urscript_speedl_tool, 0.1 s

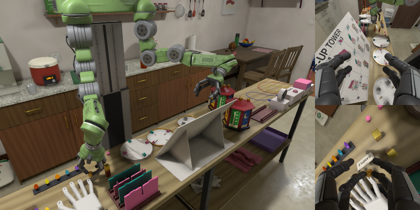R -281 626 629, -25 95 17, 97 25 0, 42, tips 18 -39 146, 18 19 147, -18 17 148, -18 -12 147. L 247 446 973, -61 57 -55, -67 0 74, 80, tips 19 48 147, 18 -48 146, -18 -48 147, -18 48 147. Base. Camera 709, 0 46 89, 100 0 0

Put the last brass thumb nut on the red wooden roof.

speedl(in_tool([0.014, -0.027, -0.065, 0.00, 0.00, 0.00]), a=5) # right
rq_move(169) # right
set_thumb([0.000, 0.000, 0.000]) # right
set_index([0.000, 0.000, 0.000]) # right
set_middle([0.000, 0.000, 0.000]) # right
set_ring([0.000, 0.000, 0.000]) # right
speedl(in_tool([0.000, 0.000, 0.000, 0.00, 0.00, 0.00]), a=5) # left
rq_move(94) # left
set_thumb([0.000, 0.000, 0.000]) # left
set_index([0.000, 0.000, 0.000]) # left
set_middle([0.000, 0.000, 0.000]) # left
set_ring([0.000, 0.000, 0.000]) # left
set_base([0.000, 0.000, 0.00])
